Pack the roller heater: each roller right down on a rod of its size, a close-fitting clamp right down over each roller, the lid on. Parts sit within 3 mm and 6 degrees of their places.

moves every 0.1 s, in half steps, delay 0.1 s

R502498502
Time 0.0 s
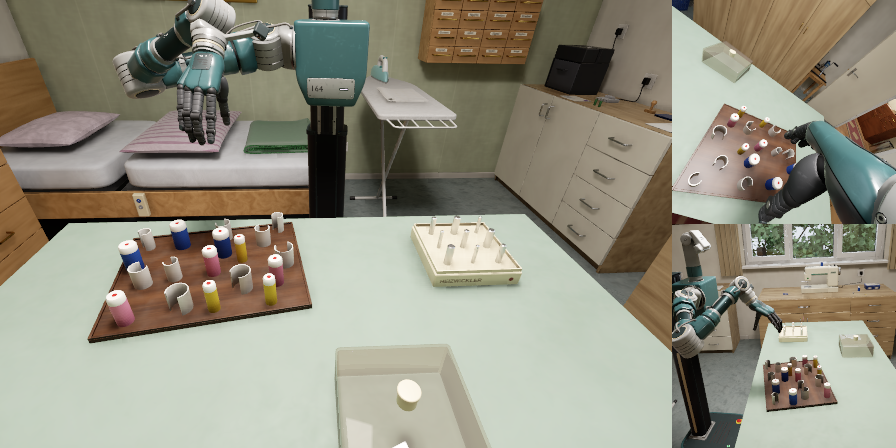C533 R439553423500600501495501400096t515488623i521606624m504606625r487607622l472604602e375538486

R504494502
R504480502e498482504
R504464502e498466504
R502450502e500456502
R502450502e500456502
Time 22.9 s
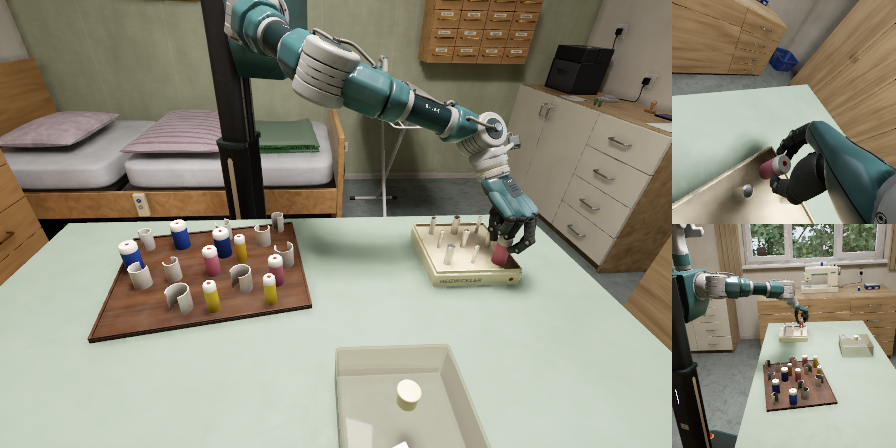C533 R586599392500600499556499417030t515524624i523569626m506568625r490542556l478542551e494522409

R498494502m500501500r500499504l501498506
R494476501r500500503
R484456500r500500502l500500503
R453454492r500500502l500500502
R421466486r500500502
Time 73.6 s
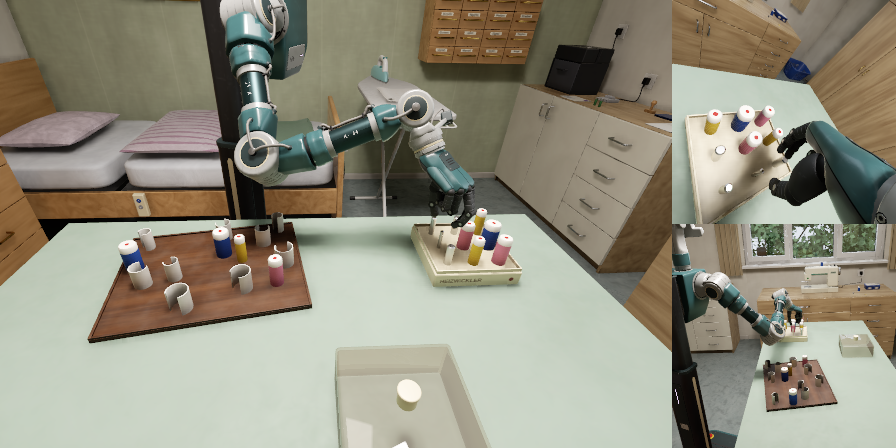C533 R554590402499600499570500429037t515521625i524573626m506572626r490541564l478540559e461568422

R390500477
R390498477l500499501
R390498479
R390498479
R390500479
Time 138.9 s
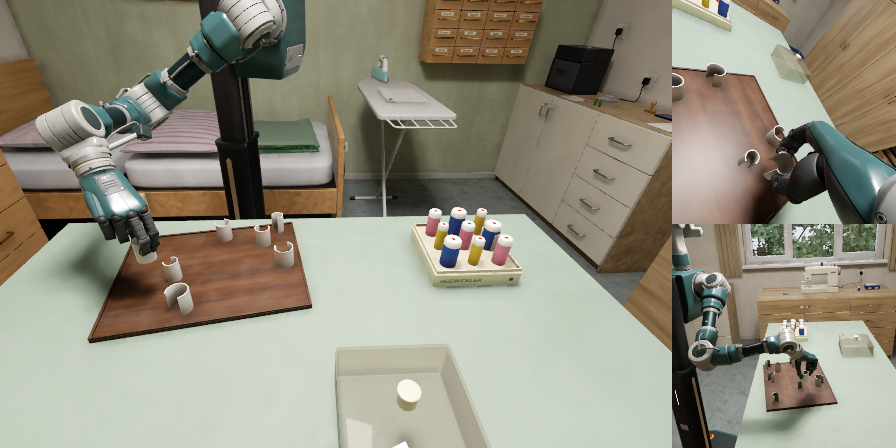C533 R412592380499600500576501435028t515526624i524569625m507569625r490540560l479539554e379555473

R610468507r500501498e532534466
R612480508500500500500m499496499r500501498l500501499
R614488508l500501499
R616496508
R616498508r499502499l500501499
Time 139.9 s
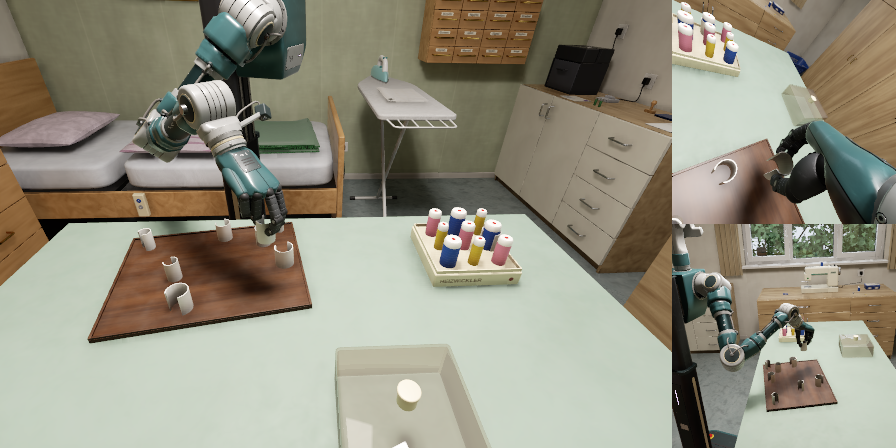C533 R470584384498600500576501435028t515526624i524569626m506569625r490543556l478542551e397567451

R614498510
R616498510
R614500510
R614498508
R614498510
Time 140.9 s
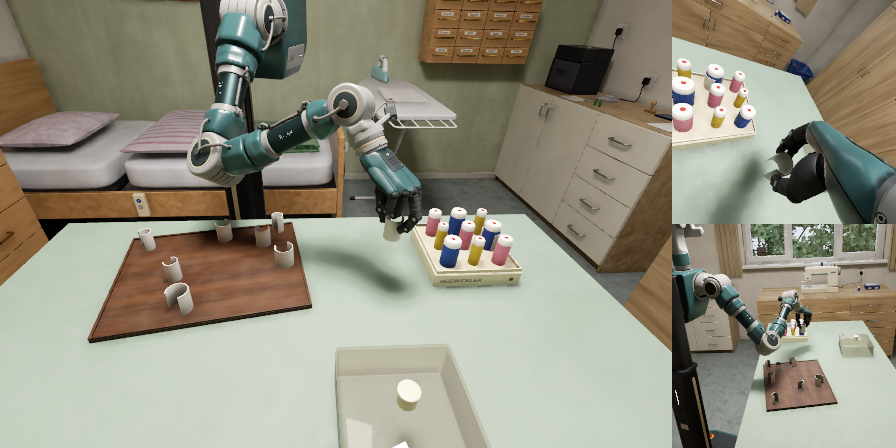C533 R530584388498600499576501435028t515526624i524569626m506569625r490543556l478542551e439569423

R611498512
R613498512
R613498512
R611498514
R609498513
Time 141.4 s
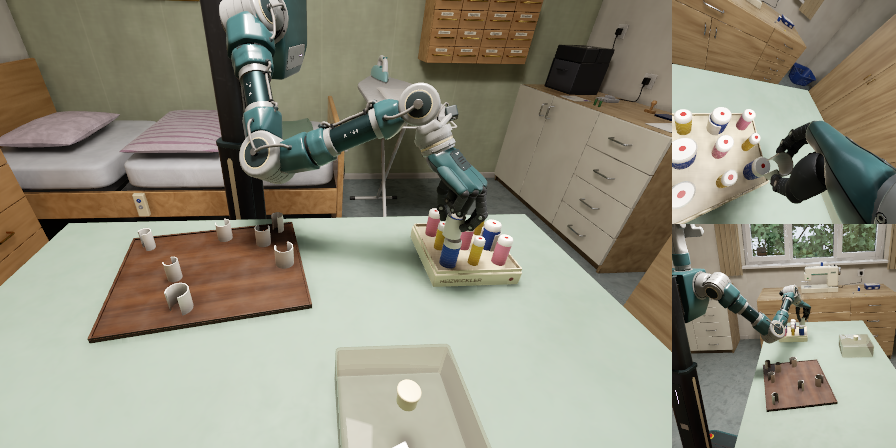C533 R560584390498600499576501435028t515526624i524569626m506569625r490543556l478542551e467566423

R599498512
R585498510
R565500510
R547500510
R525500507
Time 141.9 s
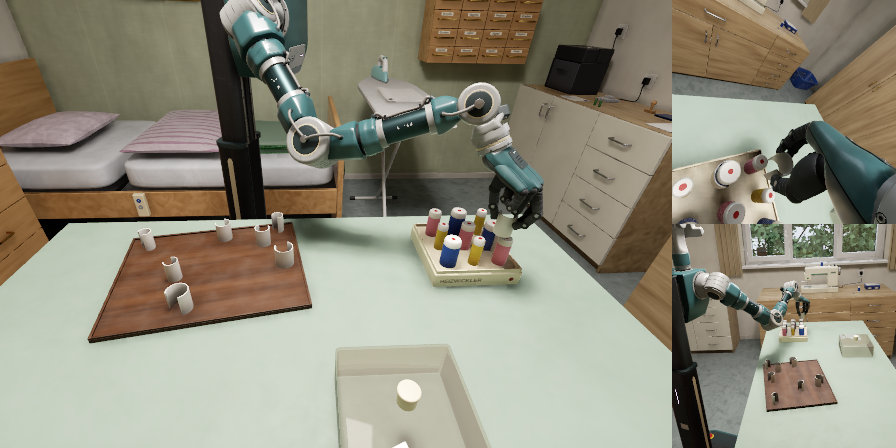C533 R584584392498600499576501435028t515526624i524569626m506569625r490543556l478542551e489559428

hold
hold
R498498504500500498500
R500500504
R497506506
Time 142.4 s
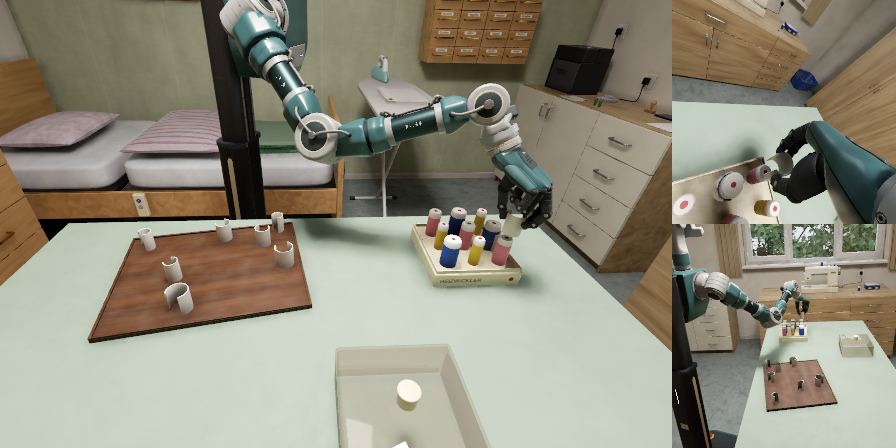C533 R587584392499600499576500435028t515526624i524569626m506569625r490543556l478542551e492558429

R495512507
R495512505
R497512506
R498512504
R498516504
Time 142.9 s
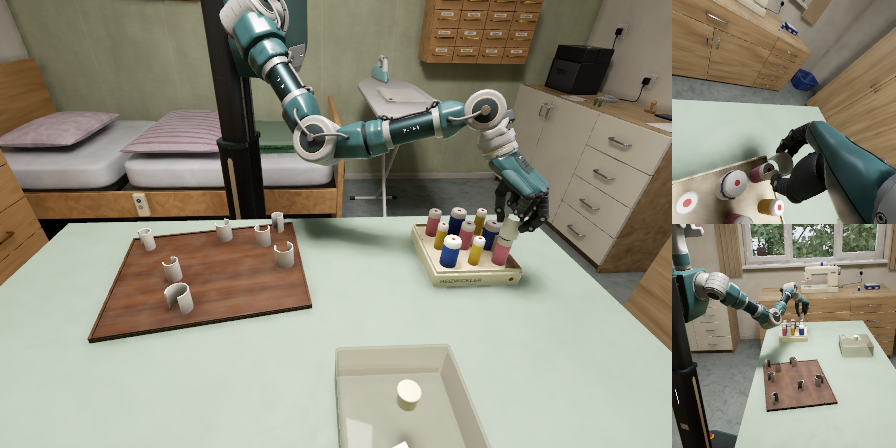C533 R587587393499600499576500435028t515526624i524569626m506569625r490543556l478542551e491560430

R498524502
R498534502
R498542502
R498544502
R498540502
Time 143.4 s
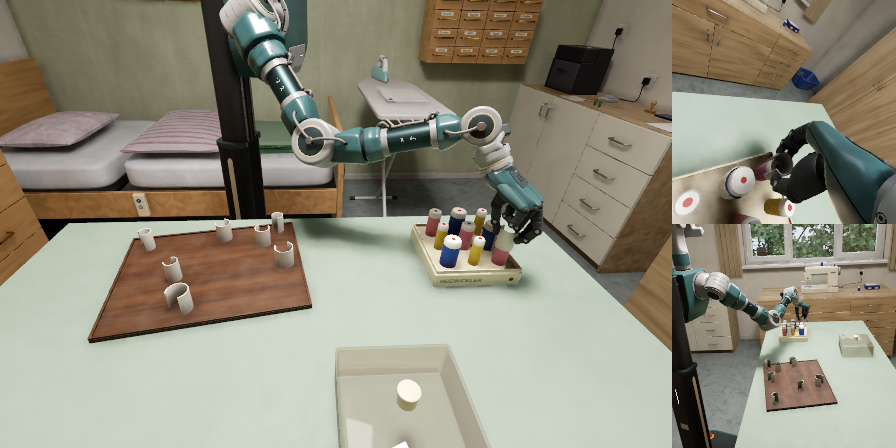C533 R587595393499600499576500435028t515526624i524569626m506569625r490543556l478542551e490562431

R498534504
R500528504
R500520502
R498510502
hold
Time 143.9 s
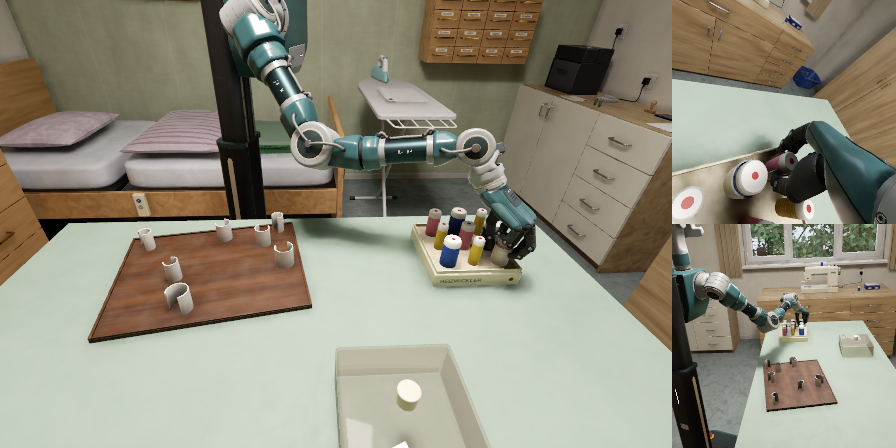C533 R587604393499600499576500435028t515526624i524569626m506569625r490543556l478542551e489564433

hold
Rt500508498i499495498m501497499
Rt500503500i500498500m500499500
Rt500499500i500501500m500501500
Rt500499500i500501500m499501500
Rt500498500i500502500m500502500
Rt500498500i500503500m500503500
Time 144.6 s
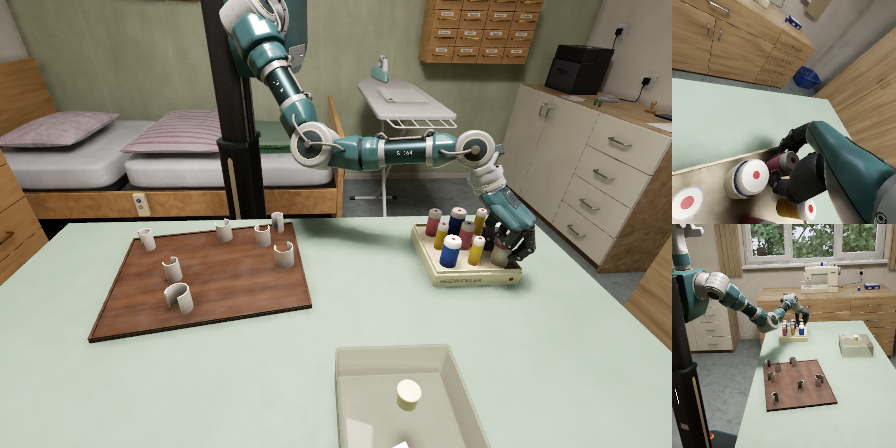C533 R587604393499600499576500435031t514524625i524570626m506570625r490543556l478542551e489564433

Rt500497500i500503500m500503500
Rm500501500r500499502l500499502
Rr500499504l500499503
Rt501499500m501500500r501497505l501497504
R500492502r500499506l501499505
R500472502r500500504
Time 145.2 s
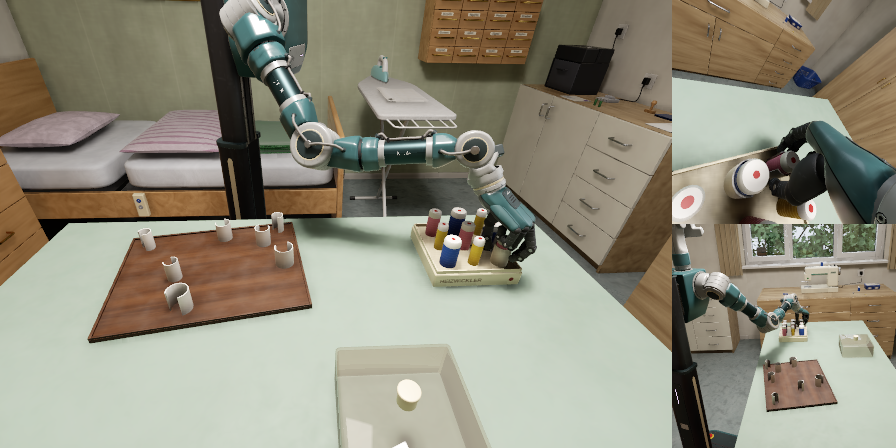C533 R587604393499600499576500435037t515521624i524573626m506572625r490540560l478539554e489564433

R494448501t500497500i499502500m500503500r500500504l500500503
R466436496500498500500t500494500i499506500m500506500r500500502
R434440492500494500500i500505500m500506500r500500502l500500502
R407460485500492500500i500503500
R391480483500490500500r500500501l501500501
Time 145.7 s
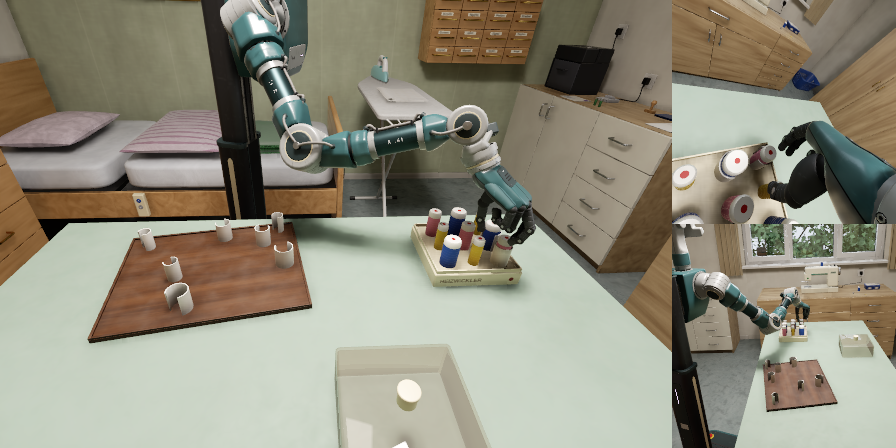C533 R578591392499600499578500437047t515516624i524578626m507578625r490541565l478539559e484564429

R385494482500488502500
R385498482502488502500
R385500482502490500500
R385500482500490500500
R385500482500490502500
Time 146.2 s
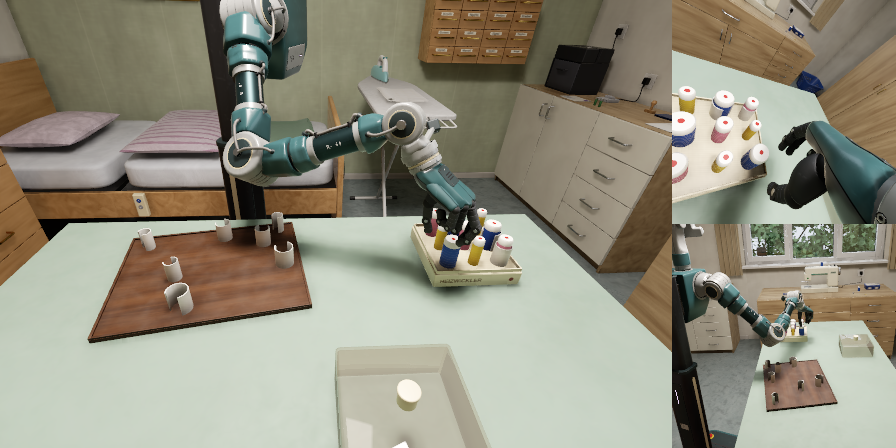C533 R549590386500600499583500445049t515515624i524578626m507579625r490540566l479539559e456567421

R386498480502490502500
R386498480502490502500
R385500482500488500500
R387500482500488500500
R387500482500490502500
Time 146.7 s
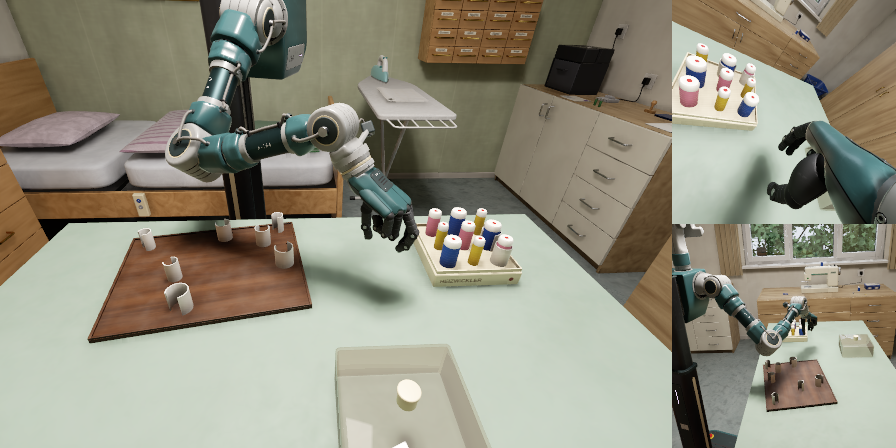C533 R520590381500600499588500453049t515515624i524578626m507579625r490540566l479539559e428565421

R387500482500490502500
R387500482500490502500
R387498482500490502500
R387500482502490502500
R387502482502490500500
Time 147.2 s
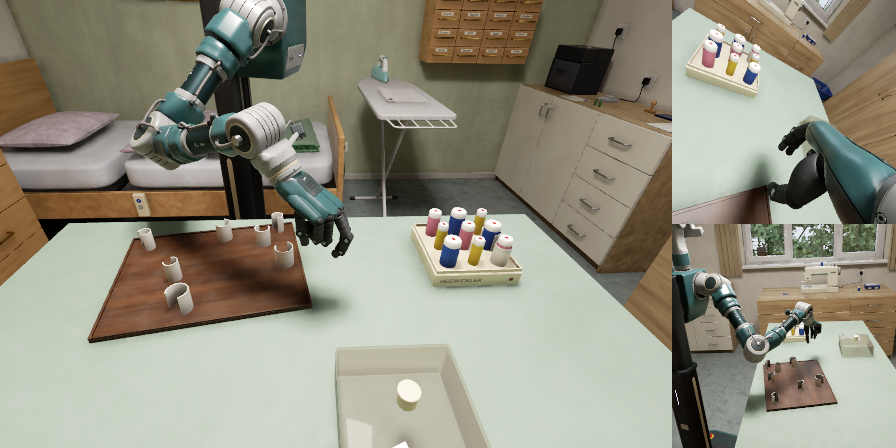C533 R490589375499600499592501462049t515515624i524578626m507579625r490540566l479539559e407562431

R387502482500490500500
R387504482500490502500
R389506482500488502500
R391510483500488502500
R391512483500490502500
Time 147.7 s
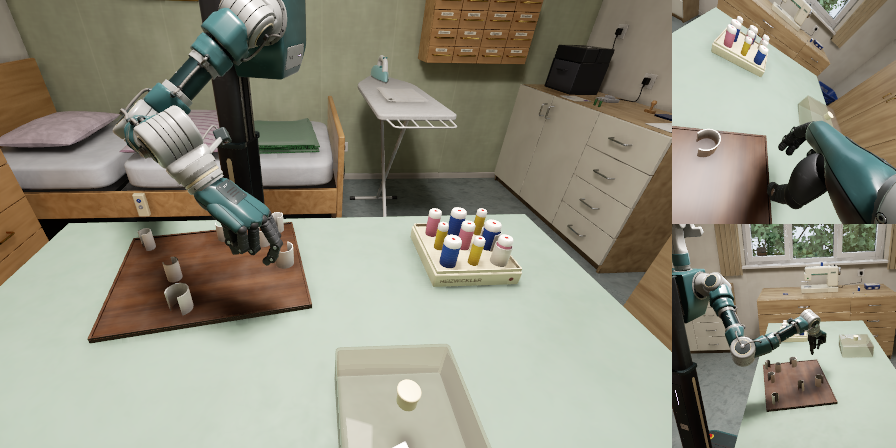C533 R461590369499600499596501471049t515515624i524578626m507579625r490540566l479539559e394558440

R393518483502490500500
R397522483502490500500
R411530485500492502500
R429536489500492502500
R454540494500494502500
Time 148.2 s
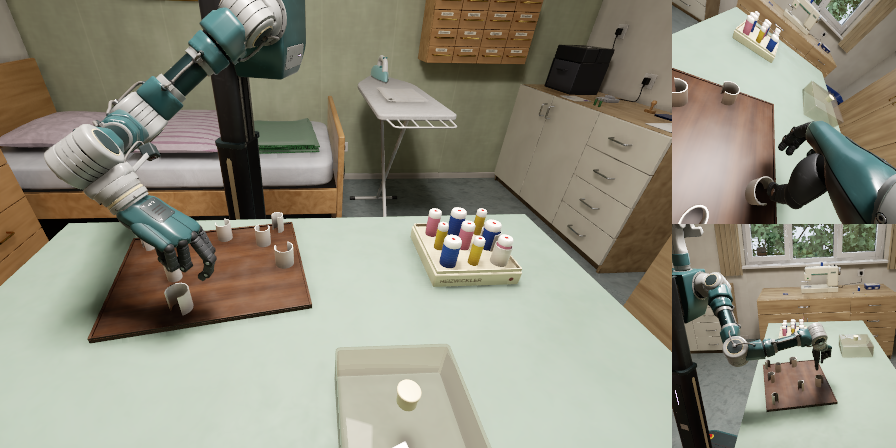C533 R434596365499600500598501479049t515515624i524578626m507579625r490540566l479539559e388555445

R476536497500496502500
R492524499
hold
hold
hold
R504510502
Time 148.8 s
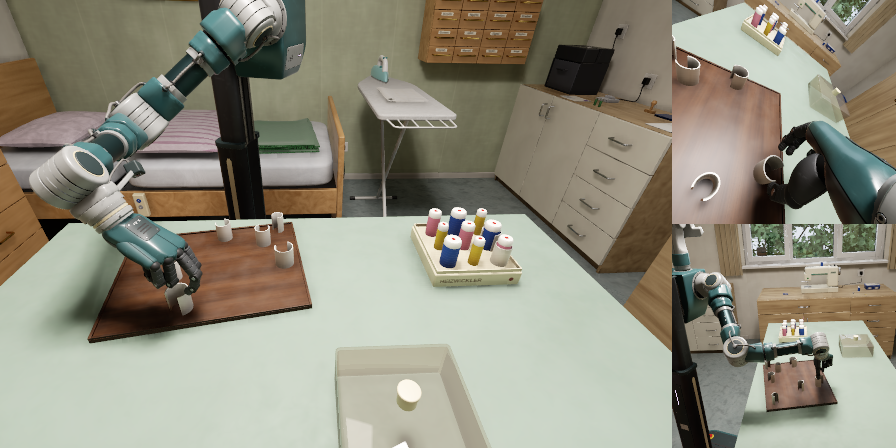C533 R429603364498600500598502482049t515515624i524578626m507579625r490540566l479539559e389556445

R504522502
R504528502
R504526502
R504520502498500498500
R502512502
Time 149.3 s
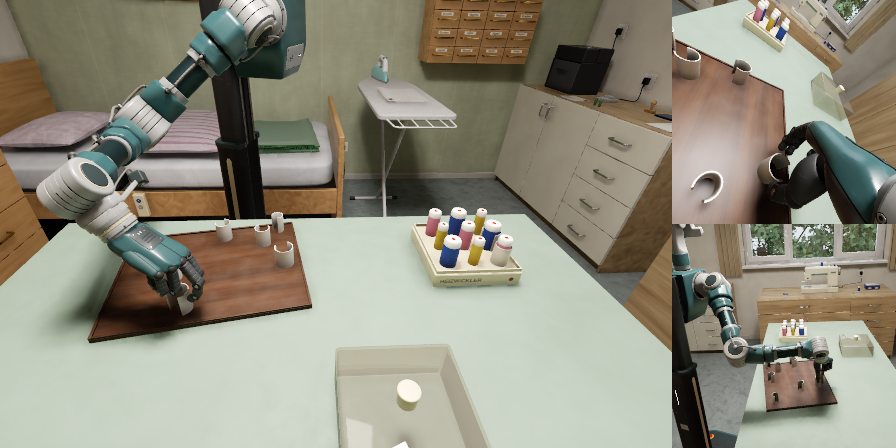C533 R429608364498600500598502482049t515515624i524578626m507579625r490540566l479539559e390557445

R502506502
hold
hold
Rt500503500i500497500m500497500
Rt500506500i500495500m500492500
Ri500495500m500490500
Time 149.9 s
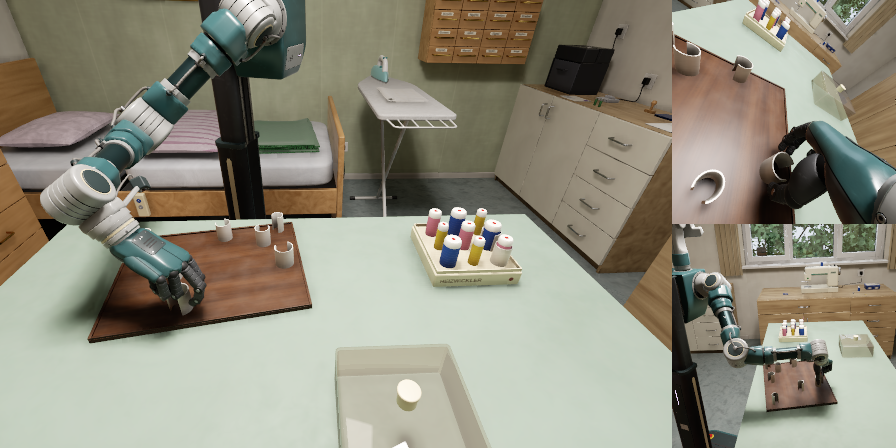C533 R429610364499600499598501482048t515516624i524578626m507578625r490540566l479539559e391558445

Rt500505500i500494500m500495500
Rt500504500i500494500m500496500
Rt500503499i500499499m500499499
Rt500507499i500498499m500497499r500500498l500500498
Rt500508498r500500497
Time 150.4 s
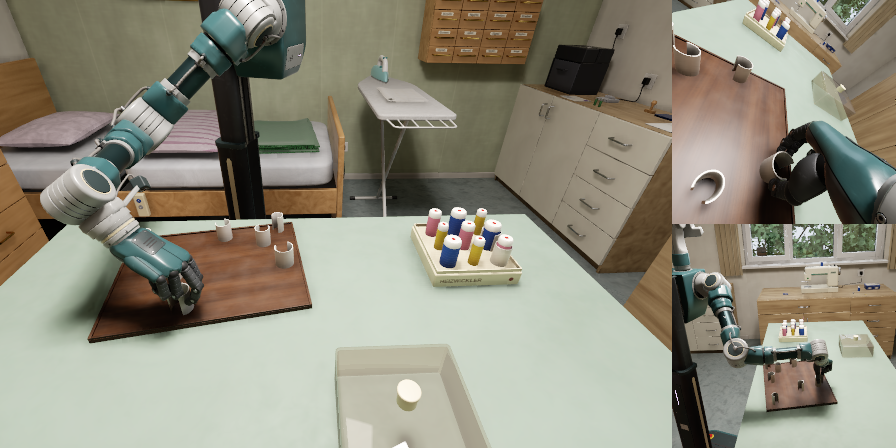C533 R429610364499600499598501482036t515520625i524571626m507571625r490540566l479539559e391558445

R502494502l501500497
R502474502t501508499i499496500m500495499r500500497
R506448503t501507499r500500497l501500498
R522426505500506502500l500500498
R541414509500510500500r500500497l500500498
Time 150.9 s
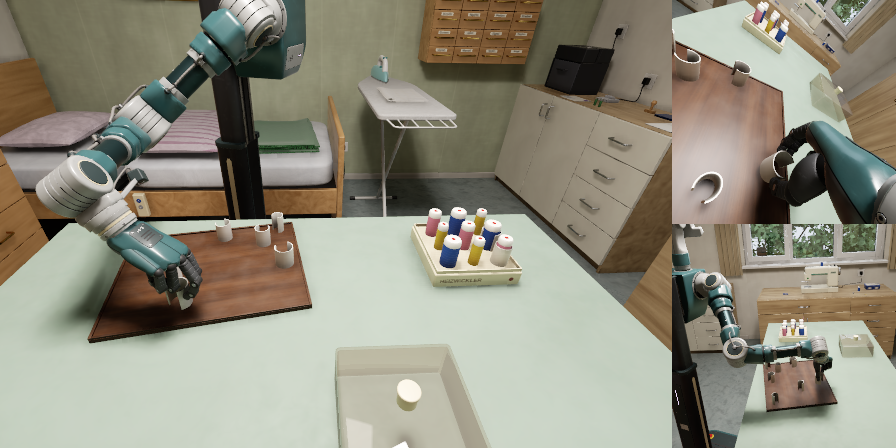C533 R429605364499600499598501482034t515521624i523571626m507571625r490540562l479539556e389557445

R565420514500512500500
R584434518500512500500r500501497l500501498
R598452520500512500500
R606468521500512500500
R610480521500510500500t500508499r499501499l500501499
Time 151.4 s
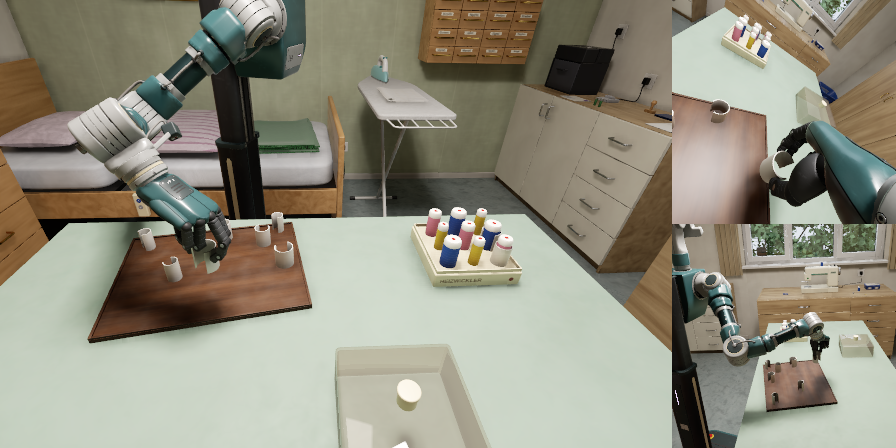C533 R447586367499600499596501472034t516521624i523571626m507570625r490541558l479540553e389555444

R610488523500512500500
R610494523500512498500
R610498523500512498500r500501499l500501499
R612500524500512498500
R612500524500512500500t500509499i500496499m499495499r500501499
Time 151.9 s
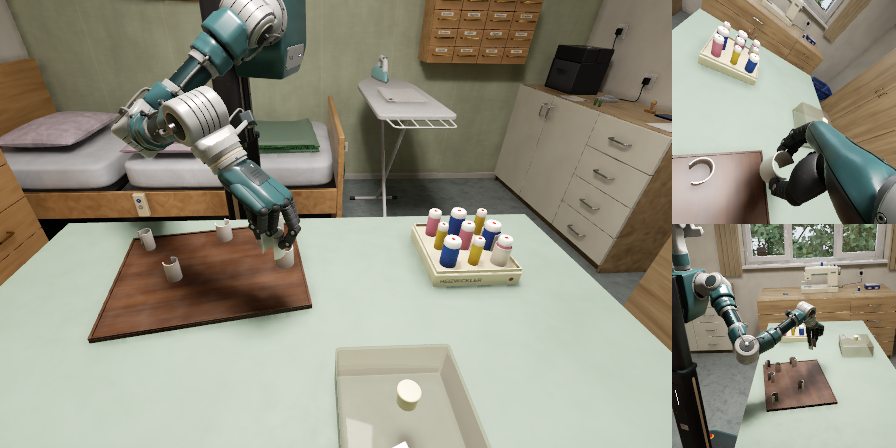C533 R475584373499600499592501462034t515521624i523571626m507570625r490542557l478541552e397557436

R610498523500512500500t500510498m499494498
R610498523500512500500t500511498i500495499
R610498523498512498500
R610498523498512498500
R610498525500512498500e581506460
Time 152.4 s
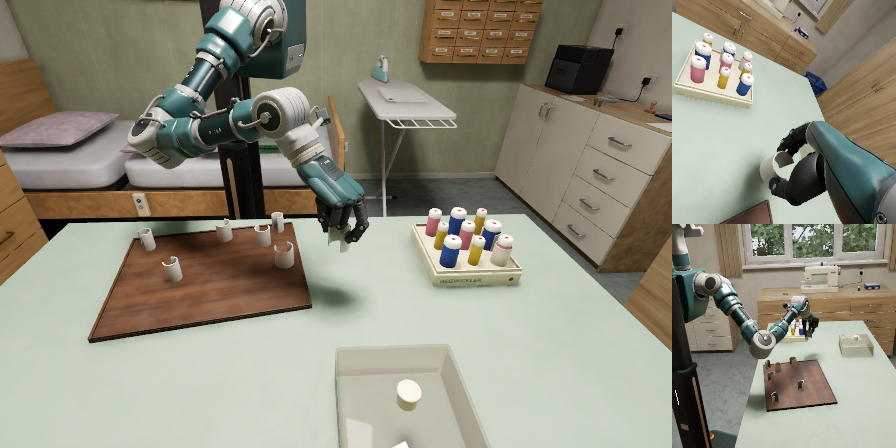C533 R504584379498600499588501452034t515522624i524571625m506570625r490543556l478542551e412558423

R610498525500512498500e589506462
R610498523500512498500e594506469
R608498523500510500500e601508480
R608498525498510498500e606510491
R606498527498510498500e604514503
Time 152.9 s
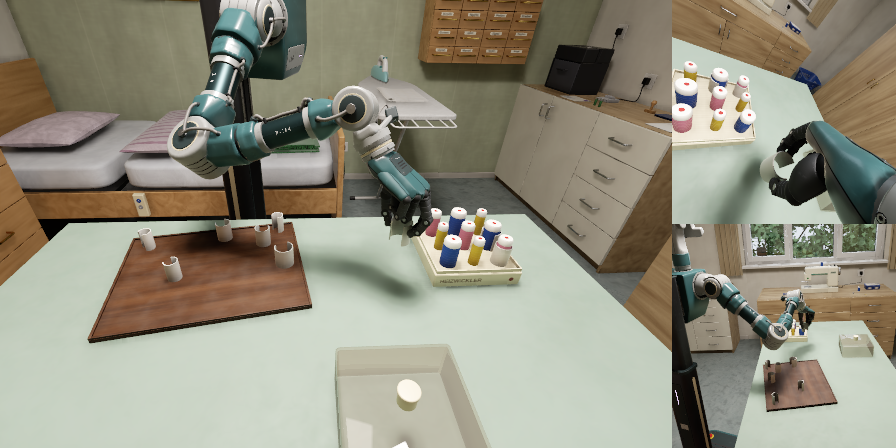C533 R533584385498600500582501443034t515522624i524571625m506570625r490543556l478542551e436559414

R594498524500510498500
R580496520500508498500
R562498518500506498500
R545498513498504500500
R523498509
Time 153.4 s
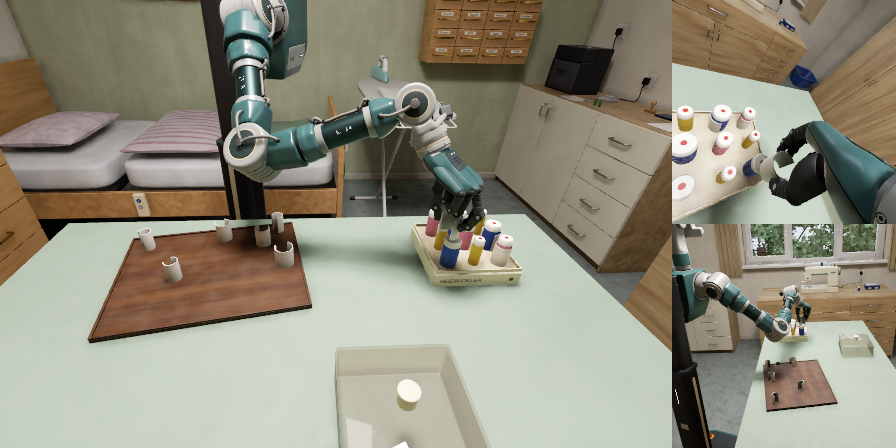C533 R557584390499600500577501436034t515522624i524571625m506570625r490543556l478542551e460562416

hold
R500498504500500498500
hold
R500500502
R498510504
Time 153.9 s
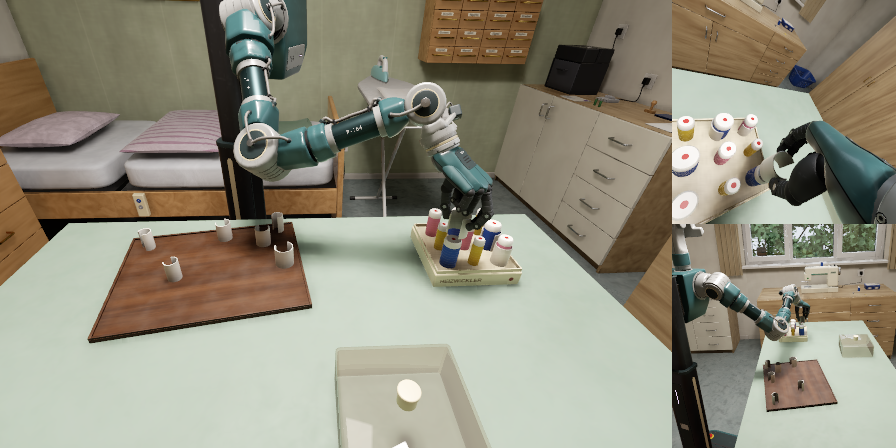C533 R560584391499600499576500435034t515522624i524571625m506570625r490543556l478542551e463562417

R495518505
R495522505
R498520504
R498526502
R498532502
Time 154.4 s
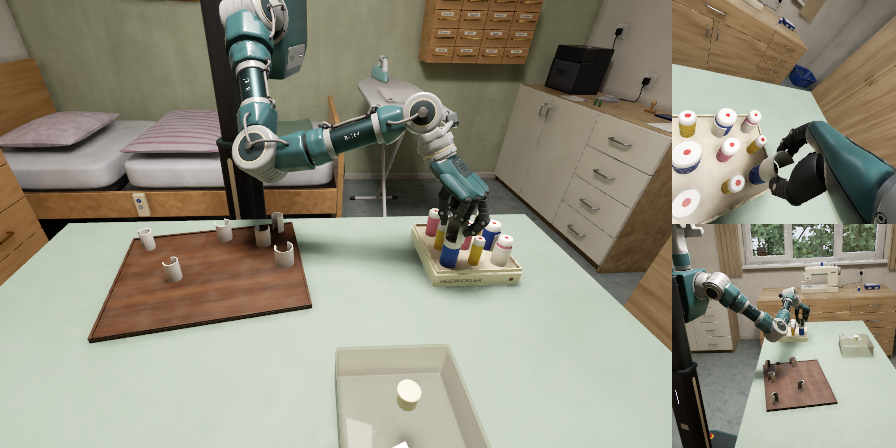C533 R559589391499600499576500436034t515522624i524571625m506570625r490543556l478542551e462564419

R498540502500502500500
R500544502
R500542502
R500534502
R498526502
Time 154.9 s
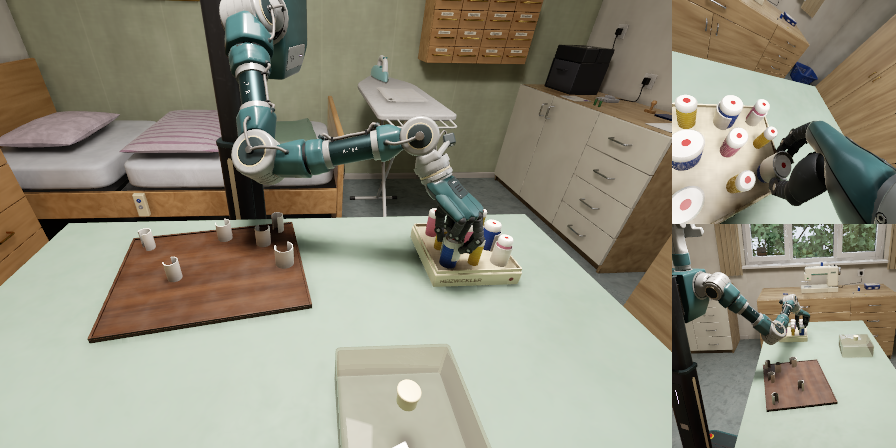C533 R559599391499600499576500435034t515522624i524571625m506570625r490543556l478542551e461567421

R498520502
R498512502
hold
hold
Rt500506499i499498499m500497499
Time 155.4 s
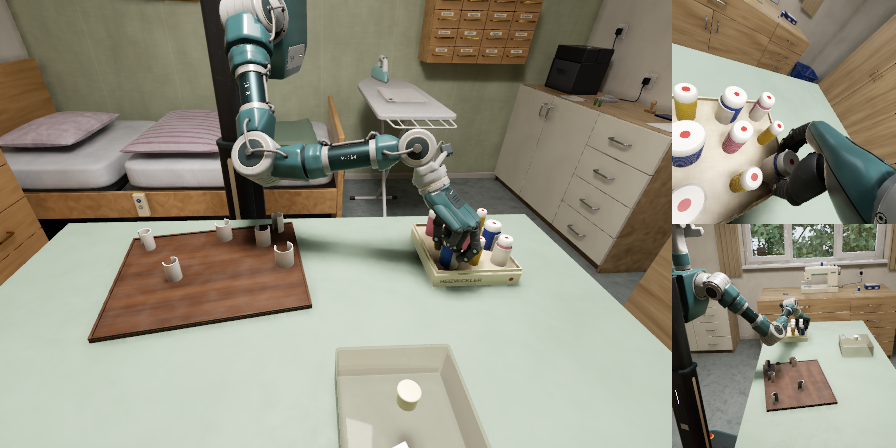C533 R559604391499600499576500435034t515521624i524571625m506570625r490543556l478542551e460568422

Rt500499500i500499500m500499500
Ri500501500m500501500
Rt500499500i500502500m500502500
Rt500498500i500503500m500503500
R500498504t500497500i500503500m500503500
Ri500503500m500503500
Rt500499500r500499502l501498502
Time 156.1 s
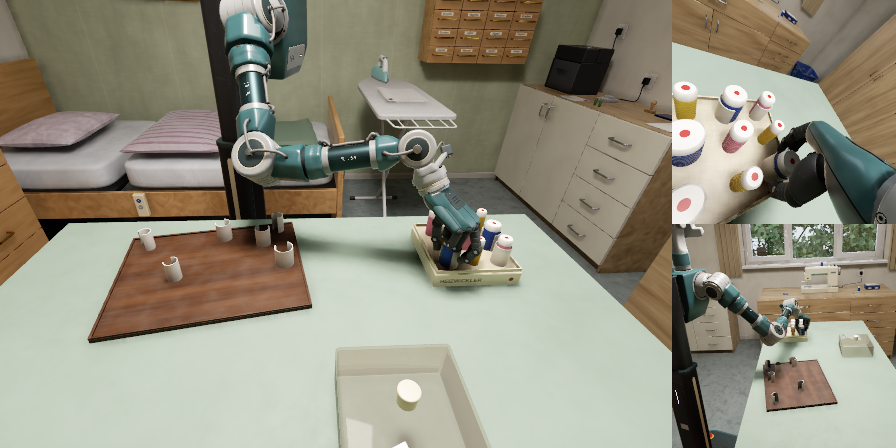C533 R559604391499600499576500435041t515518625i524574625m506573625r490543556l478542551e460568422

R500484502m500502500r500498506l500499503
R498460502r500499504l501498505
R481442504t500503500i500499500m500499500r500499507l501498507
R455436507500498500500t500508499i500497500m500497500r500499504l501499504
R424448511t500502500i500499500m501500500r500499504l500500503
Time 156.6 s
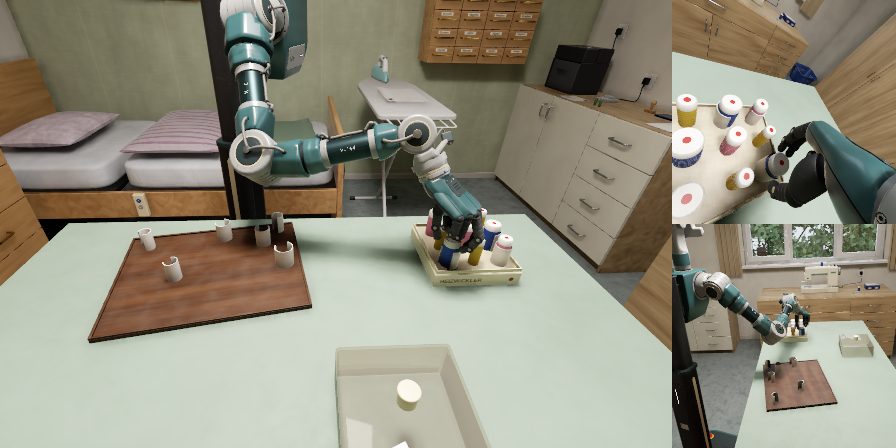C533 R557596391499600499576500435042t515519625i524575625m506575625r490540563l479539558e460566421

R402468512500496500500t500504500i500497500m500499500r500500501
R391486515t500499500m500499500r500500501
R387494515500496502500t500499500
R387500516
R387500515
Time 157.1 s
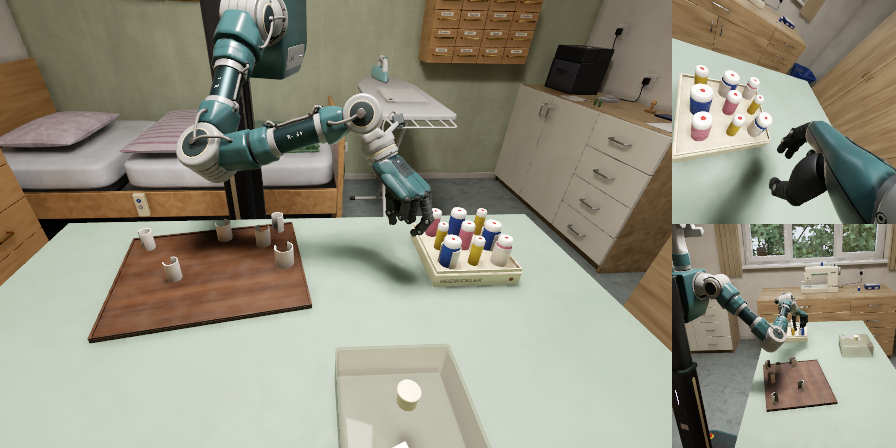C533 R531589394499600498578500438037t515521624i524573625m506573625r490540566l479539559e435563418

R387500515502498500500
R387500515502496500500
R387500515500496502500
R387500515500496502500
R389500517
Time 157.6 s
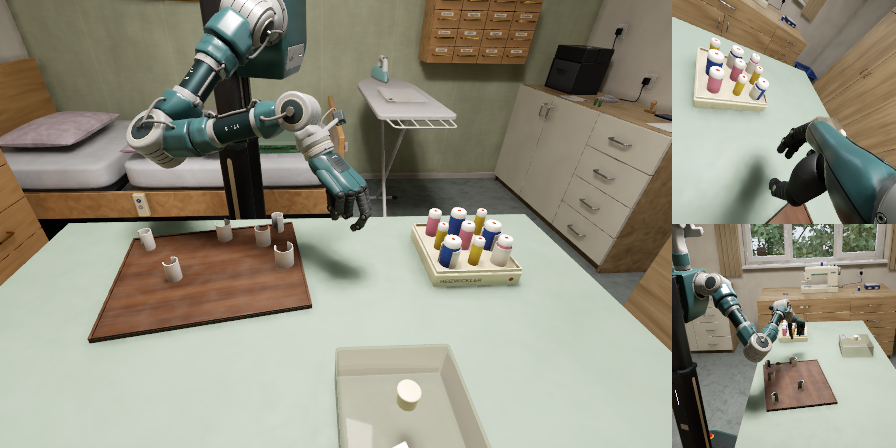C533 R502589397499600499580500440037t515521624i524573625m506573625r490540566l479539560e407560429

R389500517500498502500e407468581
R389500515500496502500e415466586
R390500513e437488605
R391500515500498500500e465516625
R391502517500498502500e487526627
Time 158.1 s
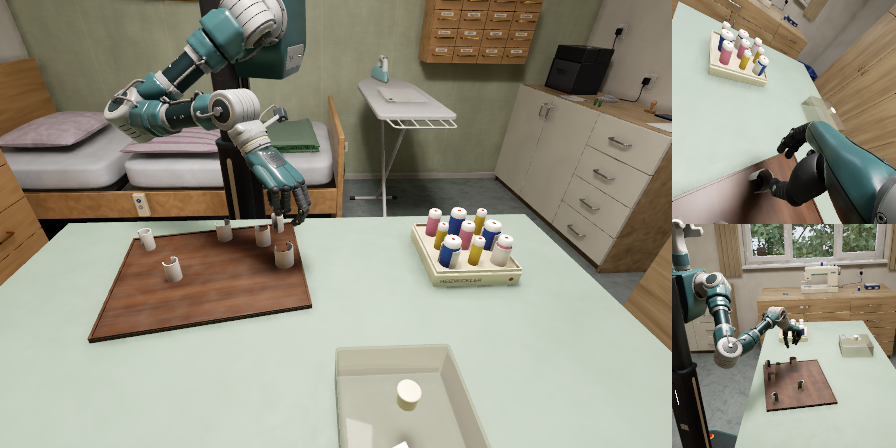C533 R473589401500600499581500442037t515521624i524573625m506573625r490540566l479539560e384555452

R391502517502496502500e498522617
R393502515502496502500e490496596
R394502513500496500500e480474580
R391504515500496502500e491484573
R391504515500496502500e508500567
